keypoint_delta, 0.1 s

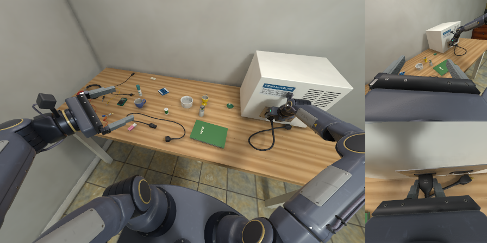R 541 611 527, 12 87 48, 97 0 -24, 34. L -197 288 303, 74 15 65, 58 33 -74, 110. Base. Camera 696, 0 78 63, 100 0 0

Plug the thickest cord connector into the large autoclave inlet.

R499501499473501504526500492 L500500500499500499499500499 B500500500
